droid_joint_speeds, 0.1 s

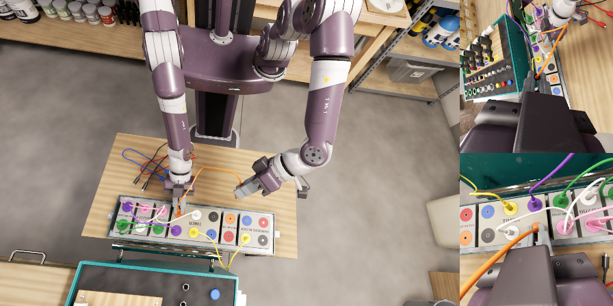R joints -18 25 72 56 -139 16 152, 561 -72 65, 65 2 -76, 3 -100 1, 12. L joints 7 30 8 96 -122 -49 9, 536 109 279, 27 -61 -75, -75 35 -56, 11. Torso joints 805. Base. Camera 706 28 873, -42 6 -90, -8 99 11

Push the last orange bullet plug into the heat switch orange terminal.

[0.02, 0.01, -0.01, 0.00, -0.09, -0.04, 0.08, 1.00, 0.00, 0.01, 0.00, -0.01, 0.00, 0.00, 0.00, 1.00, 0.001, 0.000, 0.000, 0.00]
